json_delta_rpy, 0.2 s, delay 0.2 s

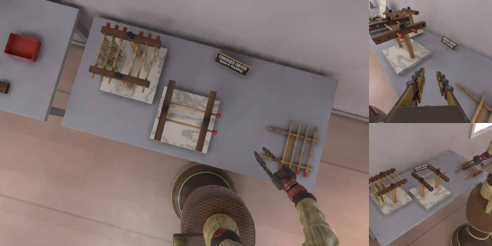R 385 -206 216, 67 42 -61, 54 -84 1, 34. Base. Camera 447 162 1412, 7 0 -100, -1 -100 0

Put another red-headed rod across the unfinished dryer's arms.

{"arm": {"position": {"x": -18.7, "y": -29.4, "z": -17.2}, "rotation": {"roll": -0.3, "pitch": 0.0, "yaw": -8.1}}}
